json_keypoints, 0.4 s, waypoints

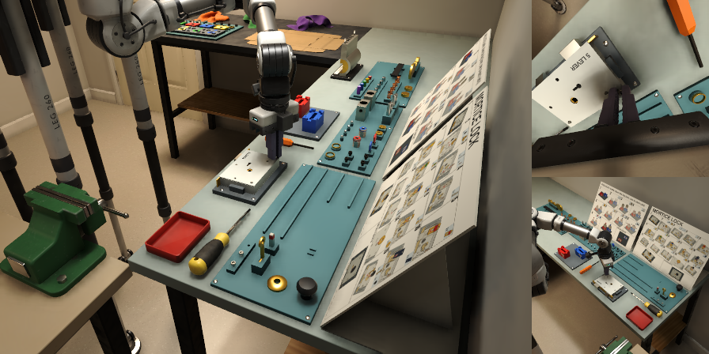R 632 27 43, 0 0 -100, 41 91 0, 8. Camera 967 -723 529, -36 75 -56, 91 42 -2
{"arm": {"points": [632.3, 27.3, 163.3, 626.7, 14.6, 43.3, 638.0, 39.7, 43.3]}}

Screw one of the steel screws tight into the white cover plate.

{"arm": {"points": [632.4, 27.2, 161.6, 625.5, 19.7, 41.6, 639.2, 34.4, 41.6]}}
